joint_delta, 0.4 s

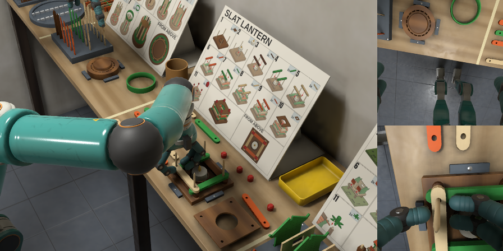R joints 124 94 -104 115 99 -71 51, 461 -340 35, 0 0 -100, 99 -13 0, 19, tips 0 -19 130, 12 17 131, -12 17 131. L joints 136 61 -75 91 -67 104 -27, 509 129 263, 0 0 -100, 0 -100 0, 126, tips 0 75 145, 12 -74 147, -12 -74 147. Torso joints 359. Base. Camera -110 -1078 953, 49 60 -64, 77 -63 0

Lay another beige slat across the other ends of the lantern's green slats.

R540518539499539428493501i500500500m500500500
